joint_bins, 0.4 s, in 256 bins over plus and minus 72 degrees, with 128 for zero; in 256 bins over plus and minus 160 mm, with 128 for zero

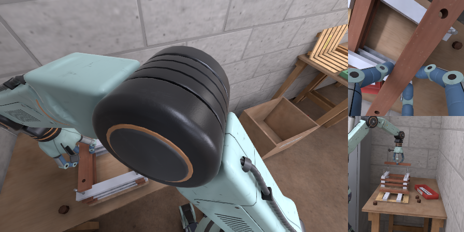R joints -58 28 80 -10 67 -36, 301 460 219, 2 -3 -100, -14 99 -3, 33, tips 0 -30 146, 17 14 144, -17 14 144. Torso joints 242. Base. Head -13 53. Camera 47 194 681, 59 -13 -80, -22 -98 0

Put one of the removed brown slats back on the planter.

124 138 115 128 132 132 32 128 128 128 128 128 128 128 128 128 128 128 128 128 128 128
